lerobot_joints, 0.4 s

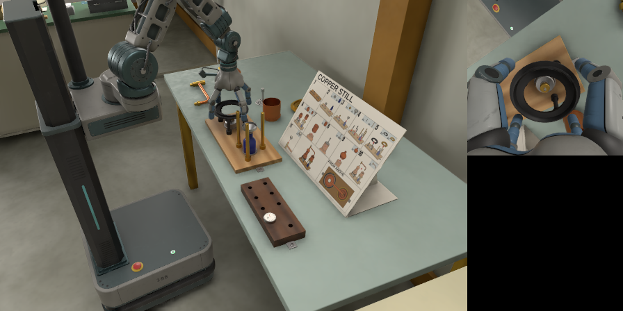R joints 84 -95 30 119 0 32 3, 410 -101 814, 0 0 -100, 99 14 0, 149, tips 0 -84 157, 84 0 158, 0 84 158, -84 0 158. Torso joints 580. Base. Camera -124 -1236 1534, 34 72 -60, 89 -46 -4
{"j1.pos": 84.4, "j2.pos": -95.2, "j3.pos": 29.6, "j4.pos": 119.0, "j5.pos": -0.2, "j6.pos": 31.6, "j7.pos": 2.8, "grip.pos": 93, "thumb_x.pos": 0.0, "thumb_y.pos": -83.7, "thumb_z.pos": 157.4, "index_x.pos": 83.6, "index_y.pos": 0.0, "index_z.pos": 157.7, "middle_x.pos": 0.0, "middle_y.pos": 83.8, "middle_z.pos": 157.7, "ring_x.pos": -84.0, "ring_y.pos": 0.0, "ring_z.pos": 157.9, "t1.pos": 579.6, "forward.pos": 0.0, "left.pos": 0.0, "turn_left.pos": 0.0}

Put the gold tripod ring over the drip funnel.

{"j1.pos": 82.6, "j2.pos": -92.8, "j3.pos": 25.6, "j4.pos": 116.6, "j5.pos": -0.2, "j6.pos": 38.0, "j7.pos": 2.5, "grip.pos": 86, "thumb_x.pos": 0.0, "thumb_y.pos": -78.7, "thumb_z.pos": 157.4, "index_x.pos": 79.6, "index_y.pos": 0.0, "index_z.pos": 157.7, "middle_x.pos": 0.0, "middle_y.pos": 78.8, "middle_z.pos": 157.6, "ring_x.pos": -79.8, "ring_y.pos": 0.0, "ring_z.pos": 157.9, "t1.pos": 579.5, "forward.pos": 0.0, "left.pos": 0.0, "turn_left.pos": 0.0}
